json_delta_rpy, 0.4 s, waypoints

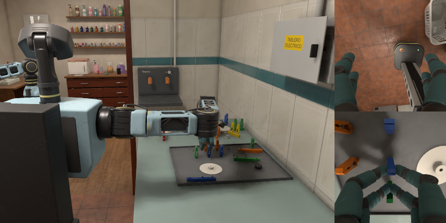R 437 -527 60, 0 0 -100, -98 -20 0, 5, tips 19 -9 129, 19 12 130, -19 5 129, -19 -5 129. L 407 283 225, 0 0 -100, 0 -100 0, 112, tips 19 66 131, 19 -66 131, -19 -66 131, -19 66 131. Base. Camera -738 -459 582, 95 9 -28, 10 -100 -1

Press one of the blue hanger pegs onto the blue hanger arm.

{"right": {"position": {"x": -2.9, "y": 0.3, "z": 28.0}, "grip": 0.00, "thumb": {"thumb_x": 0.0, "thumb_y": 21.4, "thumb_z": -12.5}, "index": {"index_x": 0.0, "index_y": -35.0, "index_z": -24.0}, "middle": {"middle_x": 0.0, "middle_y": -28.8, "middle_z": -20.9}, "ring": {"ring_x": 0.0, "ring_y": 28.9, "ring_z": -21.0}}, "left": {"position": {"x": -0.1, "y": 0.2, "z": 0.0}, "rotation": {"roll": -0.1, "pitch": 0.0, "yaw": 0.0}}, "base": {"forward": 0.1, "left": 0.0, "turn_left": 0.0}}
